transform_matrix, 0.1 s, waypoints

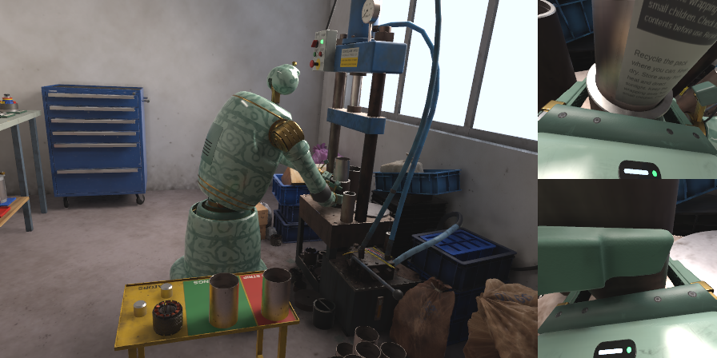R 701 110 493, 77 59 -23, 61 -79 0, 107. L 698 98 566, 71 -63 -32, -67 -75 0, 106. Base. Camera -425 -1519 1141, 37 88 -28, 93 -38 5
right matrix: 0.181 0.607 0.774 0.701 0.143 -0.795 0.590 0.110 0.973 0.004 -0.230 0.493; gripper: 0.107
left matrix: 0.238 -0.665 0.708 0.698 -0.212 -0.747 -0.631 0.098 0.948 0.000 -0.319 0.566; gripper: 0.106
base: 0.000 0.000 0.000

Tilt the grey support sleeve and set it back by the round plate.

right matrix: 0.168 0.610 0.775 0.690 0.130 -0.793 0.596 0.113 0.977 0.001 -0.213 0.496; gripper: 0.097
left matrix: 0.233 -0.655 0.719 0.687 -0.208 -0.756 -0.621 0.101 0.950 -0.005 -0.313 0.569; gripper: 0.096
